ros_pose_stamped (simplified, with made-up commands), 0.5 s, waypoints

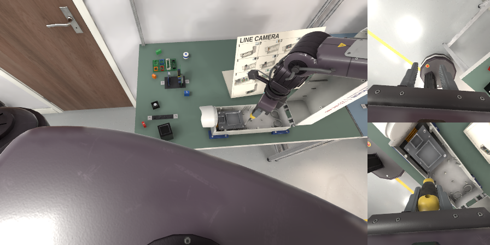R 485 -150 1052, 0 0 -100, 97 -24 0, 31. L 108 539 1055, -1 0 -100, 87 -50 0, 44. Base. Head 20 66. Camera 110 22 1600, 38 14 -91, 34 -94 0
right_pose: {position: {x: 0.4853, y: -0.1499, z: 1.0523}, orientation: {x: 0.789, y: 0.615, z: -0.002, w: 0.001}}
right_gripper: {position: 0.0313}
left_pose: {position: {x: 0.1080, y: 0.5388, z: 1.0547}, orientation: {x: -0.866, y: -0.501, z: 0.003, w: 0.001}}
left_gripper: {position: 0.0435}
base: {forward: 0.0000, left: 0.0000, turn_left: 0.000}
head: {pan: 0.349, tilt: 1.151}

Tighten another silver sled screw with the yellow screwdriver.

right_pose: {position: {x: 0.4848, y: -0.1493, z: 1.0446}, orientation: {x: 0.828, y: 0.560, z: -0.002, w: -0.002}}
right_gripper: {position: 0.0000}
left_pose: {position: {x: 0.1080, y: 0.5390, z: 1.0544}, orientation: {x: -0.866, y: -0.501, z: 0.003, w: 0.001}}
base: {forward: 0.0001, left: -0.0001, turn_left: 0.000}
